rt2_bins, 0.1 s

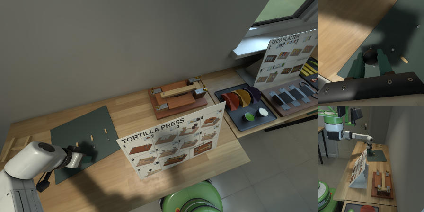R 612 514 56, 0 0 -100, 45 90 0, 32. Base. Head -17 63. Camera 502 177 619, 43 -13 -89, -29 -96 0

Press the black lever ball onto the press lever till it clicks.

0 133 117 137 129 128 128 194 128 128 128 128 128
